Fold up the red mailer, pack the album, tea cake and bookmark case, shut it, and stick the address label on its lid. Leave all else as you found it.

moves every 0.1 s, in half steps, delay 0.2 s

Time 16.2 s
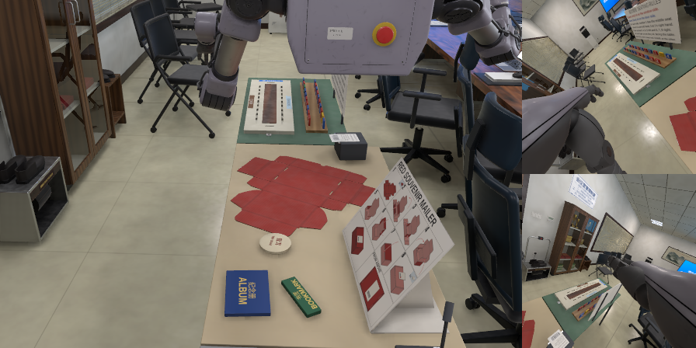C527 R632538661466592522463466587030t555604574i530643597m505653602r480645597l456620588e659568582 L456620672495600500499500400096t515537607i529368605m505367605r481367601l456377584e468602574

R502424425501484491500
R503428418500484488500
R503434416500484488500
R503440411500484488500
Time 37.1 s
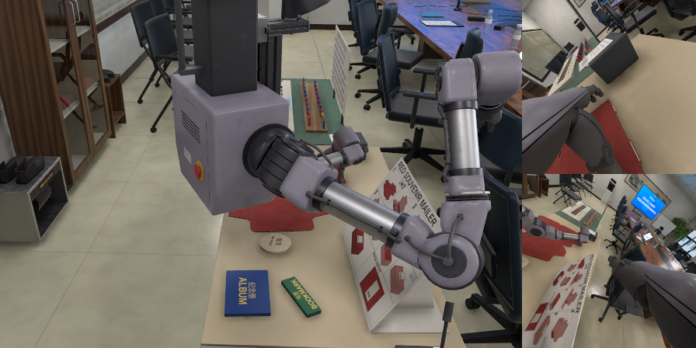C527 R601601479498600498530503595030t555604574i530643597m505653602r480645597l455623584e579620415 L571715664494600499507500400096t515538607i529368605m505367605r481367602l455375581e509673592

hold
hold
L498500499t500498501i499505504m500504504r500504503l501503504
L498494499t500494504i499506506m500507507r501507507l501506508
Lt500492507i499506505m500511509r501510509l501504505
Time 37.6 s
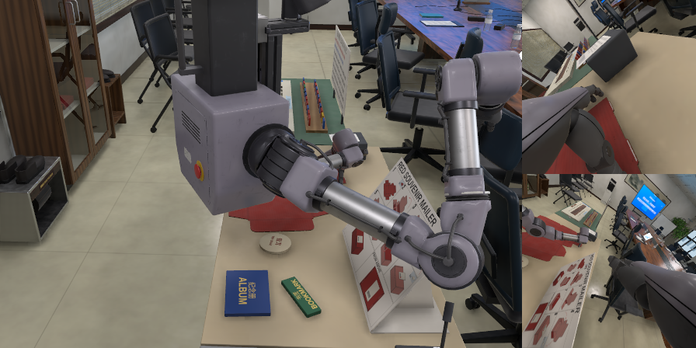C527 R601602479498600498530503595030t555604574i530643597m505653602r480645597l455623584e579620415 L572716664495600499507500400096t515538606i529368605m505366605r481367602l455375582e509674592

Lt500495504i499506505m500506505r501505504l501504504
Lt501500500i499506505m500507505r500504503l501504504
L499504497500498500500t500496502i500503502m500503501r500503503l501504505
L494504506498494499500t500495503i500503501m500504501r500502502l500502502
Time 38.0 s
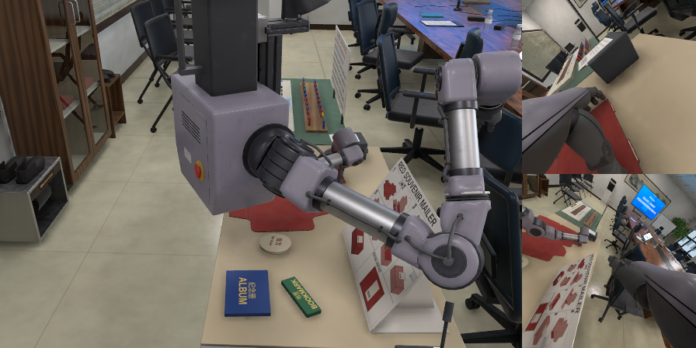C527 R601602479498600498530503595030t555604574i530643597m505653602r480645597l455623584e579620415 L572715665495600500507500400096t515533610i528375611m505371611r482376610l456381589e509674592

L487504513497490501500t500494504i500503501m500504501r500503502l501503503
L481504526497486501500r500503502
L476506532499482502500r500502501
L469506540497478501500t500495503i500502502m500502502l500501501
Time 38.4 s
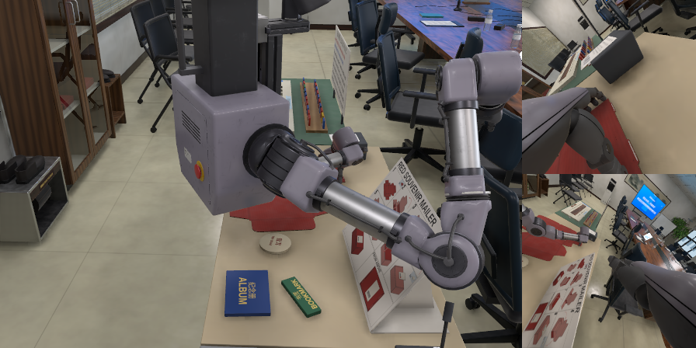C527 R601601479498600498530503595030t555604574i530643597m505653602r480645597l455623584e579620415 L570714666495600500511501401096t515531611i528377612m505375612r482378612l457385593e509673593

L460506546497472501500r500502501l500501501
L454508549497470501500i500503502
L452508548497470501500m500502502l500501501
L449508545497470501500
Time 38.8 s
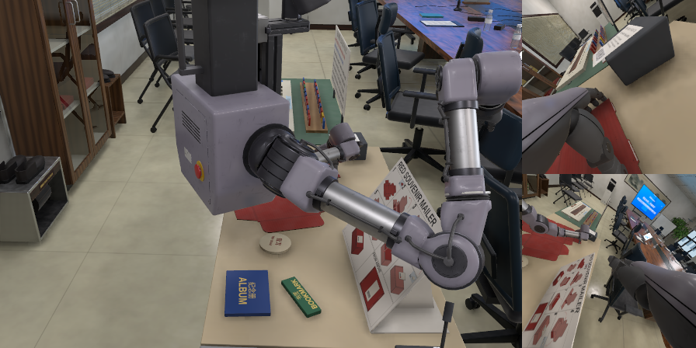C527 R601601479498600498530503595030t555604574i530643597m505653602r480645597l455623584e579620415 L564714675495600499528501404096t514530612i528377613m505376613r482379613l458387595e510670599

L448510540498470499500t501496502
L446510539498470499500m500502501
L444510535497468501500
L442510534497468501500
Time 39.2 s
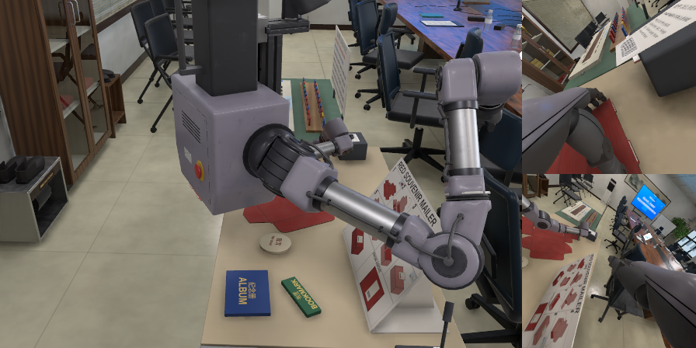C527 R601601479498600498530503595030t555604574i530643597m505653602r480645597l455623584e579620415 L555714685496600499546501411096t514529612i528378613m505376613r482380613l458387596e509667606

L443510532497470501500t502496503
L440510530497470501500
L440510525497468501500
L440510523497468501500
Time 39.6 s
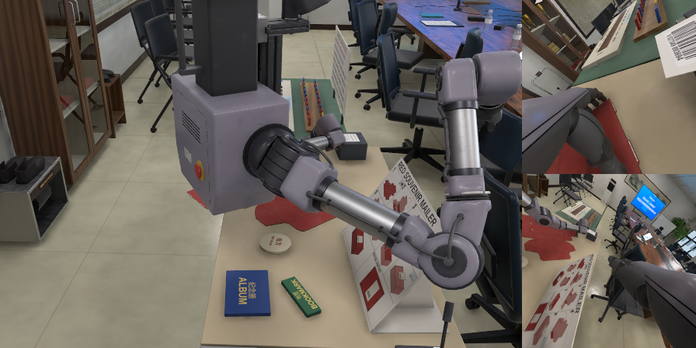C527 R601601479498600498530503595030t555604574i530643597m505653602r480645597l455623584e579620415 L545714693496600498564501423096t514529612i528378613m505376613r482380613l458387596e507664613

L442510519498470499500
L441510517498470499500
L441510514497470501500
L440510511497470501500
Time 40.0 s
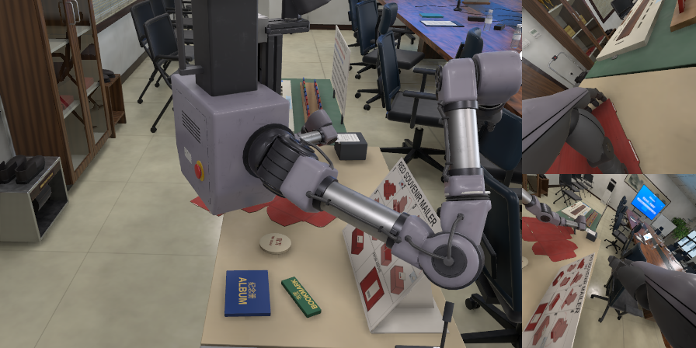C527 R601601479498600498530503595030t555604574i530643597m505653602r480645597l455623584e579620415 L533714698497600497579500438096t515529612i528378613m505376613r482380613l458387596e504661619

L441510509498470499500
L442510505498468499500
L441510502497468501500
L443510499498470499500t500496502
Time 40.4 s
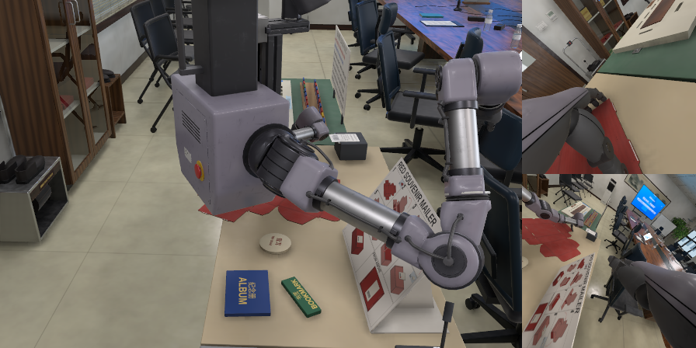C527 R601601479498600498530503595030t555604574i530643597m505653602r480645597l455623584e579620415 L522714701498600496590500456096t515529612i528378613m505376613r482380613l458387596e501659623

L444510494498470499500
L446510491498470499500
L449510490498470499500
L457510489498474499500
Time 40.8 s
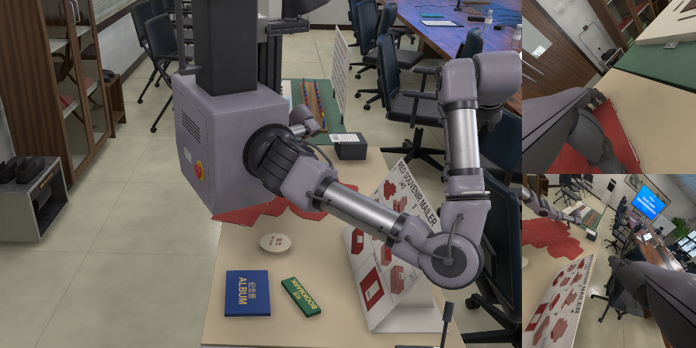C527 R601601479498600498530503595030t555604574i530643597m505653602r480645597l455623584e579620415 L511714702498600496597501476096t514529612i528378613m505376613r482380613l458387596e496658626

L464510486497478498500
L473510487497482498500
L479510489498486499500
hold
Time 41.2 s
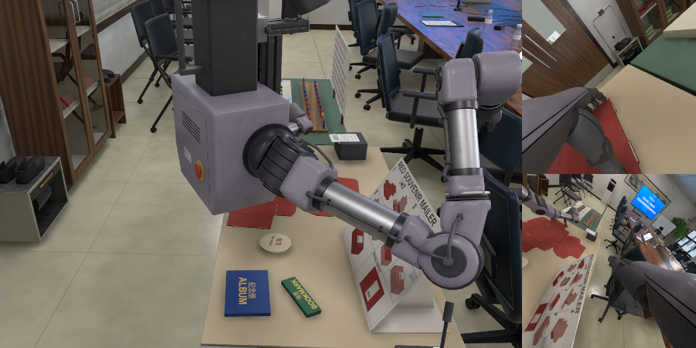C527 R601601479498600498530503595030t555604574i530643597m505653602r480645597l455623584e579620415 L503714701499600496600500493096t514529612i528378613m505376613r482380613l458387596e491659628

L496510492
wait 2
Rt504498501l500500499
Rt523478511i500497503m500497502r500499500
Rt527441529i499493505m500492503r500498501
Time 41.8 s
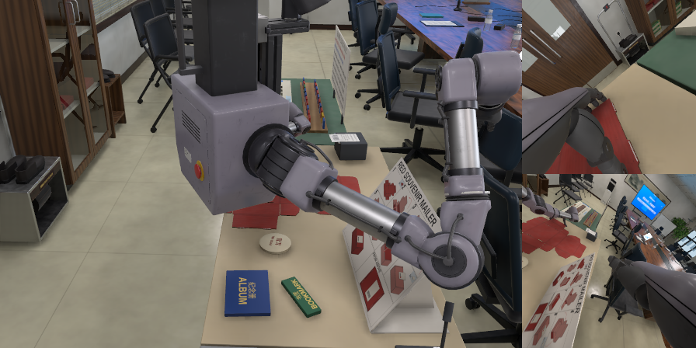C527 R601601479498600498530503595030t555604574i530643597m505653602r480645597l455623584e579620415 L501714700499600495600501497096t514529612i528378613m505376613r482380613l458387596e489659629

Rt501405540i499491506m500485503r501493503l499503497
Rt452389527i499493504m500486500r501493502
Rt436416506m500493498r501492502l499503496
Rt455452490m500496499 Lt502496503m500501501r499502501
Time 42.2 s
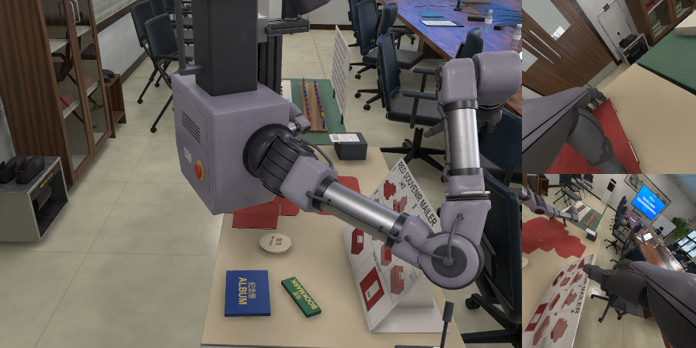C527 R601601479498600498530503595075t581549603i529636602m505643606r480641599l456622585e579620415 L501714700499600495600501497096t514529612i528378613m505376613r482380613l458387596e489659629

Rt479480488
Rt491488490
Rt495496495
Rt498499498
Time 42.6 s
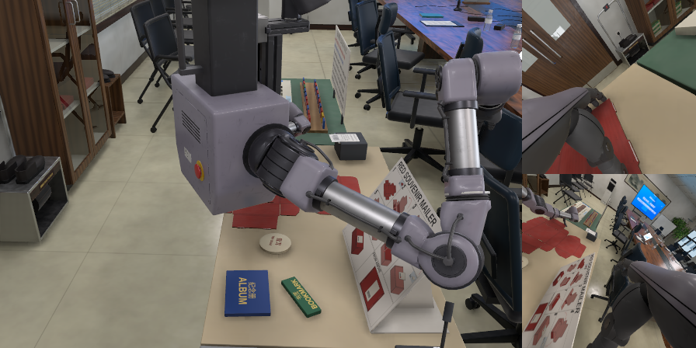C527 R601601479498600498530503595096t520466612i529633604m505634605r481633602l455625581e579620415 L501714700499600495600501497096t515529612i528378613m505376613r482380613l458387596e489659629

L499502497500500500500
hold
Lm500502501r499502501
Lt500496502i500503501r499501501
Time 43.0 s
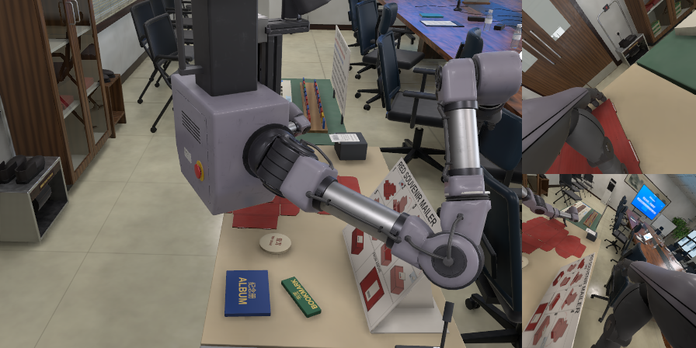C527 R601602479498600498530503595096t515463607i529633604m505634605r481633602l455625581e579620415 L501714700499600495600501496096t515529612i528378614m505376614r482380613l458387596e489659629

L500500500i500503501r499501501
Li500502501r499502501
Li501502502r499502501
Li501502502r499502501
Li501503501r499501501
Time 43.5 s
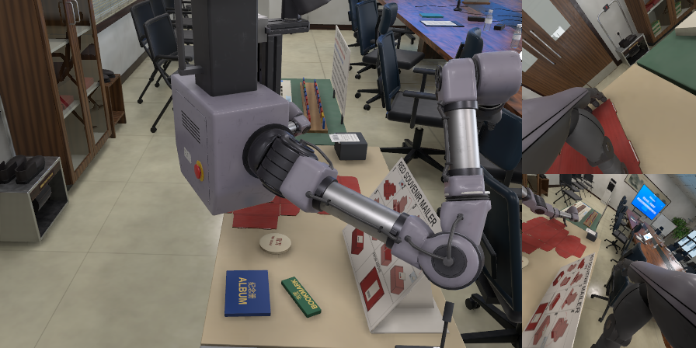C527 R601601479498600498530503595096t515463607i529633604m505634605r481633602l455625581e579620415 L501714700499600495600501497096t515529612i528379614m505377614r483381614l458387596e489659629

L500500500i501503501m500502501r499501500l500501501
Lt501497503i501503501r499502501
Lt500496503
Lr500501500
R511488495504504498500 Lt500497502i500501501m500501500r500499499l500499499
R533458483510510492500 Lt500502499i501497498m500496497r499494496l499496496
R554434473514518485500 L499498497496498502500t501507495i501491493m500492494r499489491l498491491
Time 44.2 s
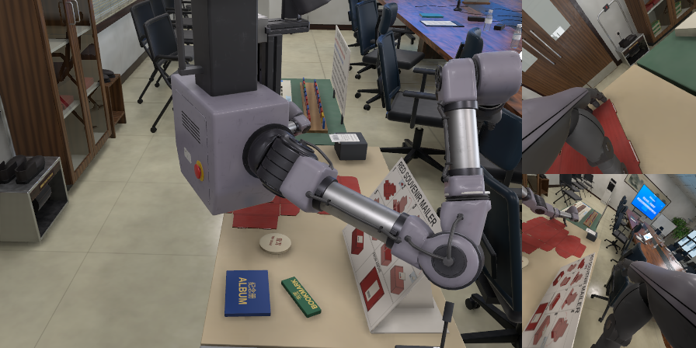C527 R601601479498600498530503595096t515463607i529633604m505634605r481633602l455625581e579620415 L501713700499600495600500497096t514528613i528379614m505378615r483383615l458388596e489659629

R564430472515522484500 L501484498490496508500t501510493i501489491m500490492l497487486
R568436473517526482500 L503466499485494512500i501492493m500493494r499490491
R569446476517528482500 L505448503482492512500
R569454476514530483500 L507444504483494508500l499498497
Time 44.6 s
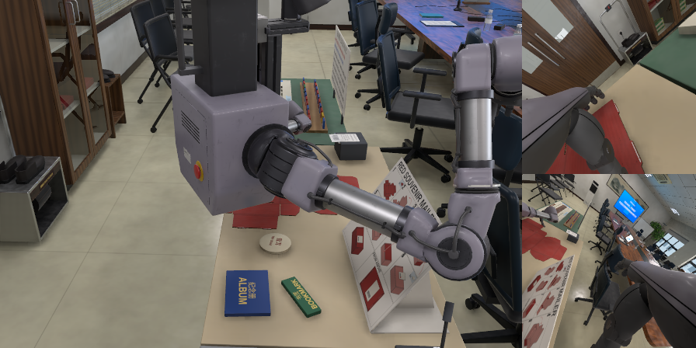C527 R613588474508599508542489590096t515463607i529633604m505634605r481633602l455625581e582617418 L501711700496599491600504499096t515535608i529369607m505369608r482372606l456378586e492656630

R568460477511530483500 L517460507486508496500r500499499
R563470477508532484500 L528482509491522485500
R558478473507534486500 L529494507493528478500
R550486475504536486500 L532494506494530477500
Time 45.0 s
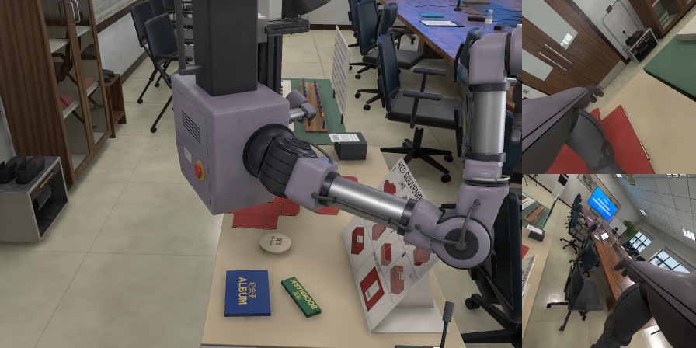C527 R628579470522596515558475577096t515463607i529633604m505634605r481633602l455625581e586615424 L504702701495598480600504496096t515538607i529368605m505367606r481367602l455375582e501644634

R543494475503536488500 L533492508494530477500
R534502474502538489500 L534492506494530477500
R525512473502538494500 L533494505494530480500
R518520473501538496500 L532494502496532481500
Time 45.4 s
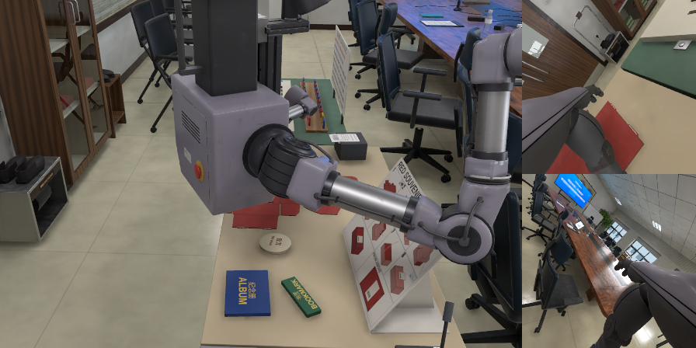C527 R638576464533594512573466559096t515463607i529633604m505634605r481633602l455625581e589617429 L511701702506597475596488475096t515538607i529368605m505367606r481367602l455376583e497649634

R509526475499536494500 L533492500498532482500
R500534474498536496500 L532490499498532482500
R491540473499536497500 L533490498498532482500
R486544474501536498500 L531490496497532483500
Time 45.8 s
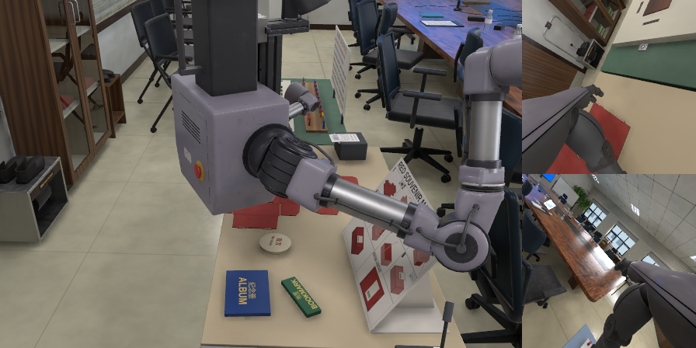C527 R641580458539592503585463537096t515463607i529633604m505634605r481633602l455625581e588622430 L519699702512595470585474454096t515538607i529368605m505367606r481367602l455376583e494652633

R480550475500538500500 L532490492498532484500
R474556478498536499500 L533490490498534484500
R470562480498536496500 L533488490499534483500
R469564482496534492500 L529488488500534486500
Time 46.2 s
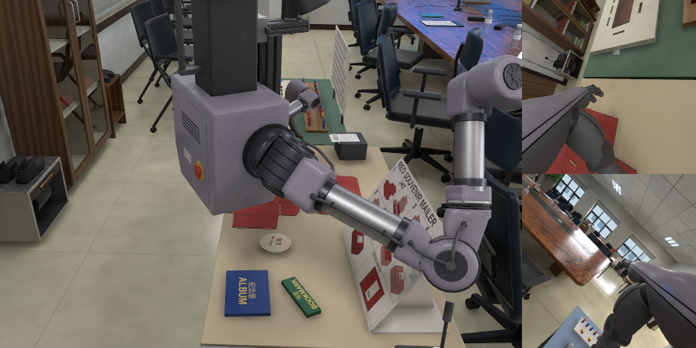C527 R638590452539592492592462513096t515463607i529633604m505634605r481633602l455625581e582628423 L525697701516592465568464436096t515538607i529368605m505367606r481367602l455376583e491654632

R468566491495532489500e433496423 L529488485502534487500
R464570493493532486500e449518454 L532488485502534487500
R463566490491530485500e450500453 L529488485502532487500
R467558492492526487500 L529488485502532487500
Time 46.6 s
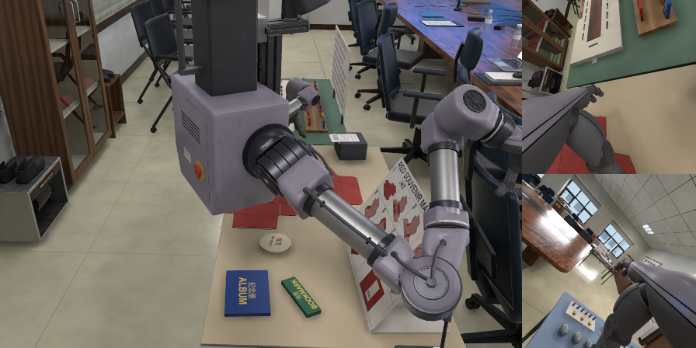C527 R631603449542588479589455491096t515463607i529633604m505634605r481633602l455625581e569630407 L532694698516591461546459421096t515538607i529368605m505367606r481367602l455376583e488657632

R480536494 L528488480502534487500
R495512497498504499500 L524490478502530489500
L515490491502518494500
hold
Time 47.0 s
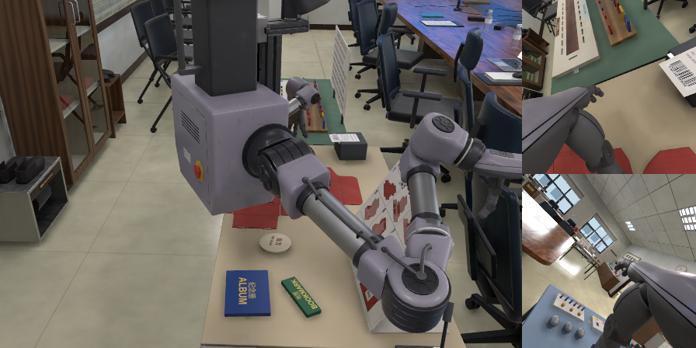C527 R626613446545583468583448481096t515463607i529633604m505634605r481633602l455625581e559624398 L537692693514590459522457413096t515538607i529368605m505367606r481367602l455376583e485659631

hold
hold
hold
B499501501
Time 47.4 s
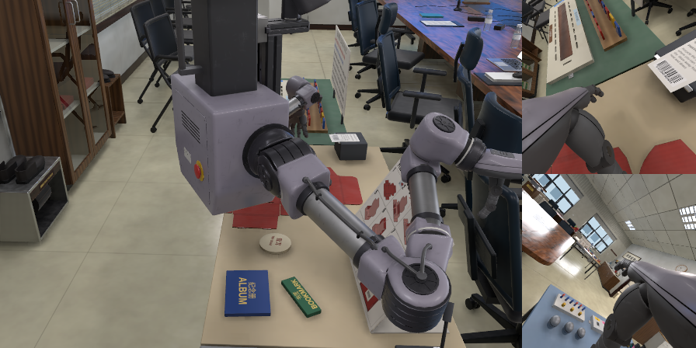C527 R626613447545583468583448481096t515463607i529633604m505634605r481633602l455625581e560624398 L539691693514590459516457411096t515538607i529368605m505367606r481367602l455376583e484660631

B496505505
B491511512
R496502502 B484518520
B477525528
B471532535
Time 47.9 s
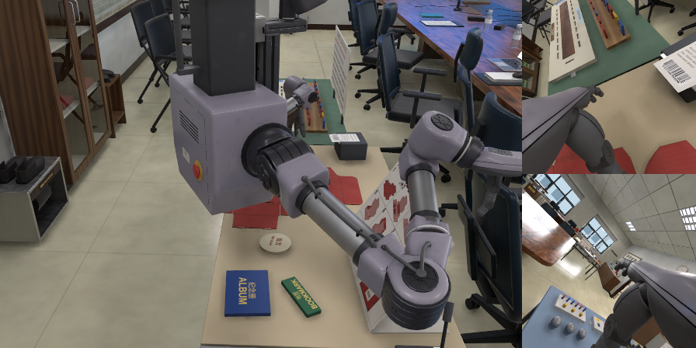C527 R625613450546583469583448482096t515463607i529633604m505634605r481633602l455625581e559624400 L534691694515590459518456412096t515538607i529368605m505367606r481367602l455376583e480660632

B467537541
B462542547
B457546552
B452545555
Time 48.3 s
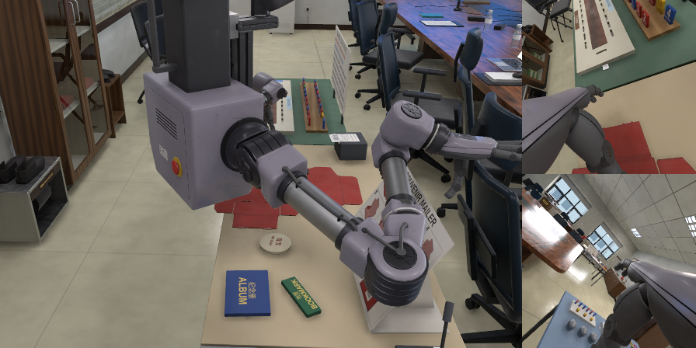C527 R615613470548583474585448490096t515463607i529633604m505634605r481633602l455625581e554624414 L501691705519590460526457414096t515538607i529368605m505367606r481367602l455376583e453660637

L498502499 B447544558
B445545559
B447549560
B450551559
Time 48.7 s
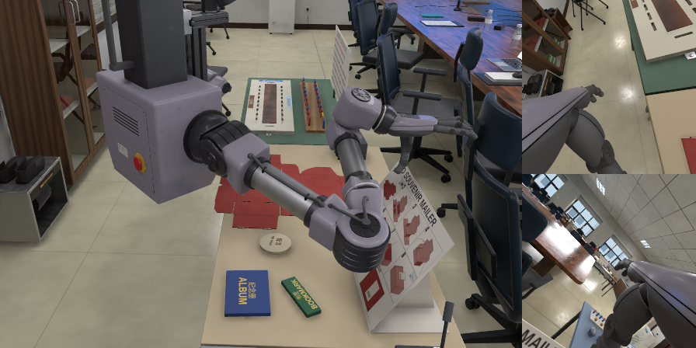C527 R593613500552584482585448504096t515463607i529633604m505634605r481633602l455625581e542624434 L444690714525590464540457419096t515538607i529368605m505367606r481367602l455376583e408659639

B453551558
B455549555
B458546551
B462541546
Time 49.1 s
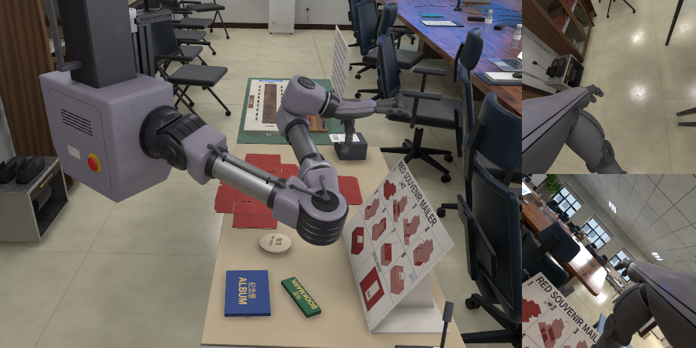C527 R565613528554584491583448518096t515463607i529633604m505634605r481633602l455625581e527624454 L381690714530590469553457427096t515538607i529368605m505367606r481367602l455376583e359659633

B468535539
B473530533
B479523526
B486517519
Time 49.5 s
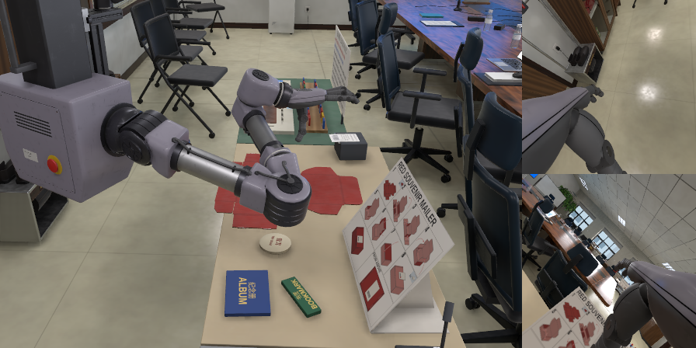C527 R539613547555584498580448530096t515463607i529633604m505634605r481633602l455625581e511624470 L331691706534590473562457435096t515538607i529368605m505367606r481367602l455376583e320659624

B492510511
hold
hold
hold
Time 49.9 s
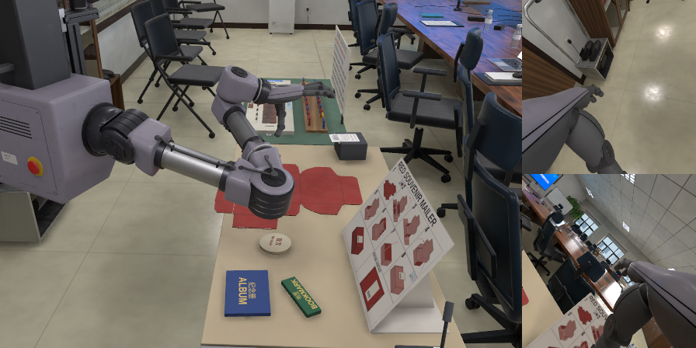C527 R527613555555583501578448534096t515463607i529633604m505634605r481633602l455625581e504624476 L311691701536590475566457439096t515538607i529368605m505367606r481367602l455376583e304659618

hold
hold
hold
hold
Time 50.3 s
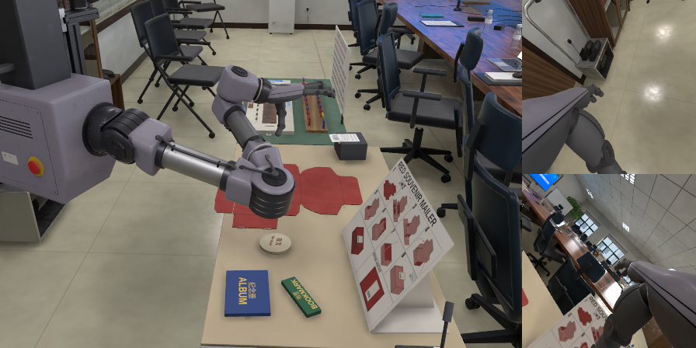C527 R528613555555583502578448534096t515463607i529633604m505634605r481633602l455625581e504624476 L311691701536590475566457439096t515538607i529368605m505367606r481367602l455376583e305659618

R517530507510506507500
R534558513520512513500e477604535
R533570515521514516500e458650568
R520560513514512512500e457622565
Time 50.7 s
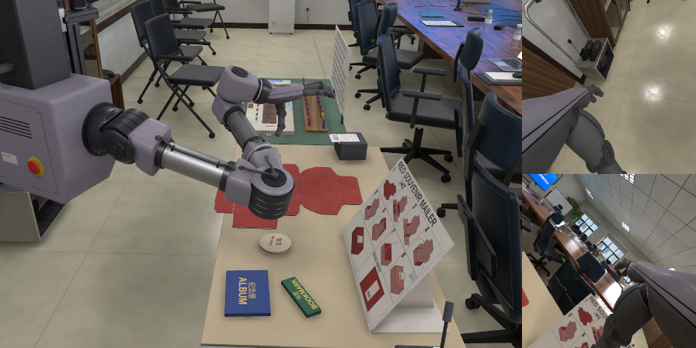C527 R529615555554584503579448532096t515463607i529633604m505634605r481633601l455625581e503627476 L311691701536590475566457439096t515538607i529368605m505367606r481367602l455376583e305659618

R514556512511510509500e465574535
R515564510510512511500
R511580512509516515500
R501592520510516518500
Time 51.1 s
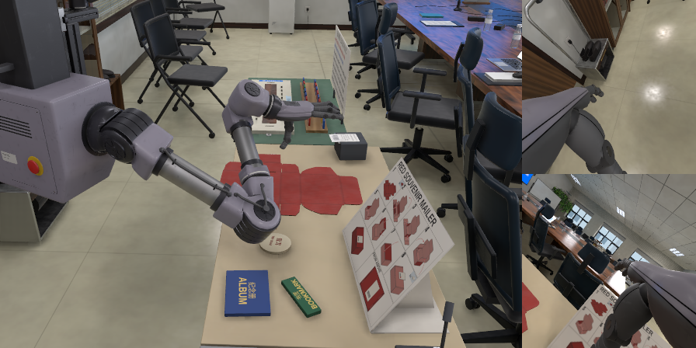C527 R534628559546588509586453519096t515463607i529633604m505634605r481633601l455625581e496650487 L311691701536590475566457439096t515538607i529368605m505367606r481367602l455376583e304659618

R492596523507514519500
R486596522503514517500
R477592523501514517500
R468588527499512516500
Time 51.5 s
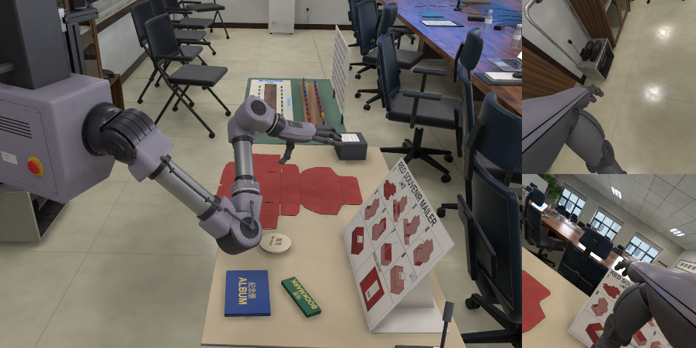C527 R534646562536593511593464506096t515463607i529633604m505634605r481633601l455625581e484667497 L311691701536590475566457439096t515538607i529368605m505367606r481367602l455376583e304659618

R461584530496510517500
R455580528496508517500
R449578531495506518500
R443574532493506517500
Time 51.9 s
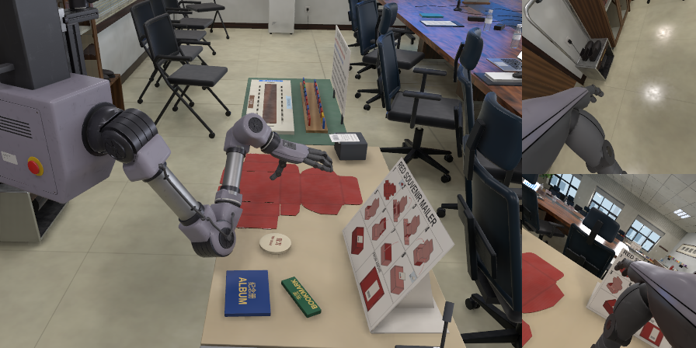C527 R528665568525596508597475498096t515463607i529633604m505634605r481633601l455625581e467680510 L311691701536590475566457439096t515538607i529368605m505367606r481367602l455376583e304659618

R438568536492504516500
R434562535492502516500
R431556536492502516500
R426552536490500515500
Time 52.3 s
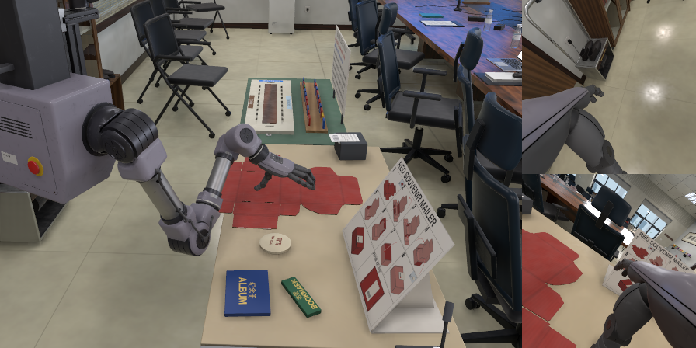C527 R516681574513599502599487495096t515463607i529633604m505634605r481633601l455625581e449686521 L311691701536590475566457439096t515538607i529368605m505367606r481367602l455376583e305659618

R423546538491498513500
R437534530494498513500
R468518515
hold
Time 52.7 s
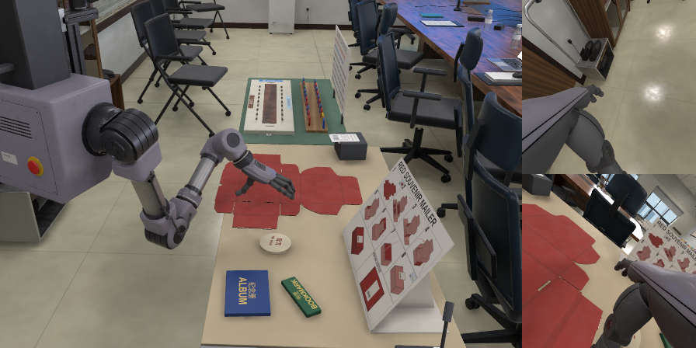C527 R500691582503600496600497495096t515463607i529633604m505634605r481633601l455625581e431687531 L311691701536590475566457439096t515538607i529368605m505367606r481367602l455376583e305659618

hold
hold
hold
R497530498
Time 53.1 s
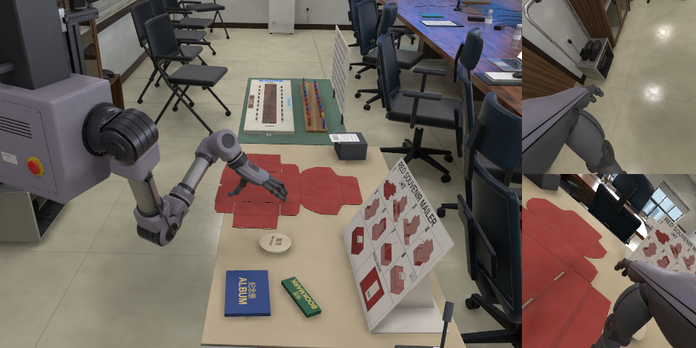C527 R496694583500600495600500496096t515463607i529633604m505634605r481633601l455625581e427686533 L311691701536590475566457439096t515538607i529368605m505367606r481367602l455376583e305659618

R495560497
R493578496
R495574497
R497562498
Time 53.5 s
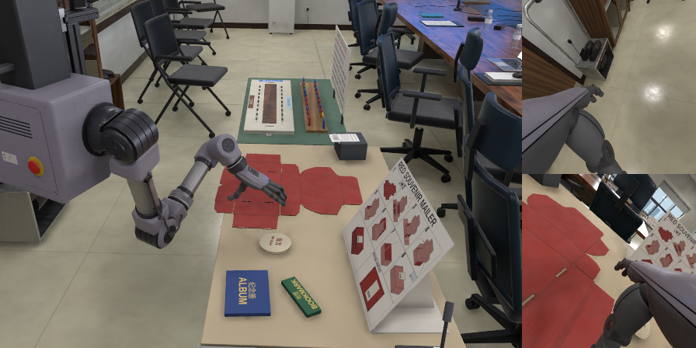C527 R496700583499600495600500496096t515463607i529633604m505634605r481633601l455625581e426687530 L311691701536590475566457439096t515538607i529368605m505367606r481367602l455376583e305659618

R498546499
R500534500
R500530500
R500518500
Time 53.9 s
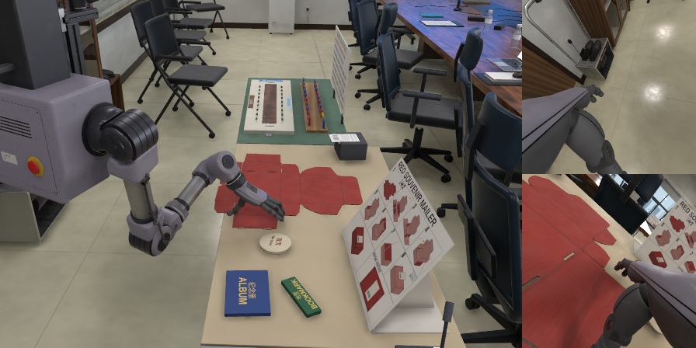C527 R495712583499600495600500496096t515463607i529633604m505634605r481633601l455625581e423689524 L311691701536590475566457439096t515538607i529368605m505367606r481367602l455376583e304659618

hold
hold
hold
R498498499t500502502i500496504m500496504r500496504l501497504
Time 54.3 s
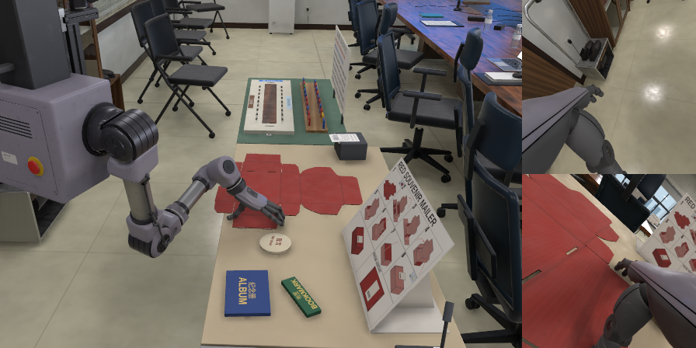C527 R495716583499600495600501496096t515462606i529633604m505634605r481633601l455625581e423689523 L311691701536590475566457439096t515538607i529368605m505367606r481367602l455376583e304659618

R498494499t500506504i499493507m500492507r501493507l501494508
Rt500508507i499490509m500489509r501490509l501496505
Rt500505504i499494505m500493505r501495504l501496504
Rt500504504i499494504m500493505r500496503l501496504
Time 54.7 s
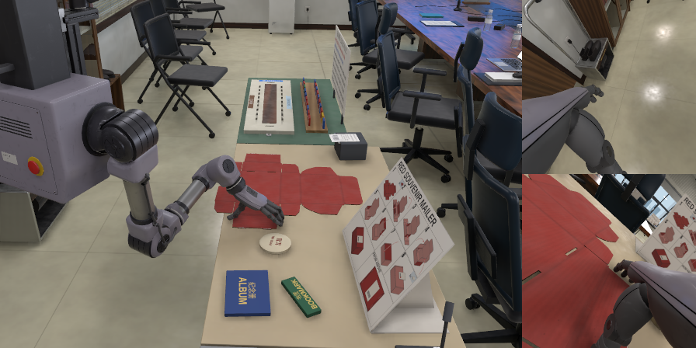C527 R495715583500600495600500496096t515465609i529629609m505631609r482628607l456621587e423689523 L311691701536590475566457439096t515538607i529368605m505367606r481367602l455376583e304659618

Rt500503502
R501504498499496502500t500503501
R507506497499492502500t500504504i500498501
R514506497499486502500t500509505i500496502m500497501r500497503l501497503
R519506496501482503500r500496503l501496504
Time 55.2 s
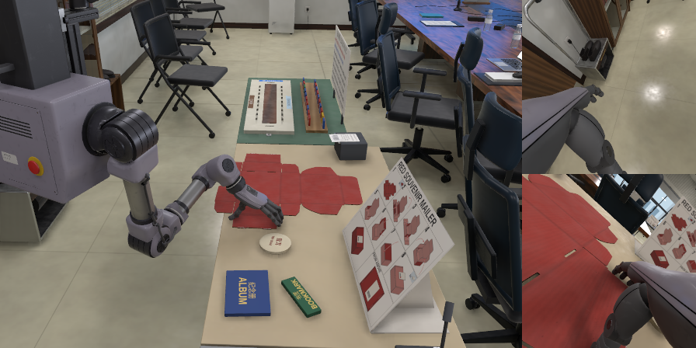C527 R495714583501600495600499496096t515467610i528624612m505627612r482623611l457617591e423689523 L311691701536590475566457439096t515538607i529368605m505367606r481367602l455376583e304659618

R527506496501476503500t499509505
R532508495499472502500i500496502
R535508497499470502500
R536508500499470502500t499506504
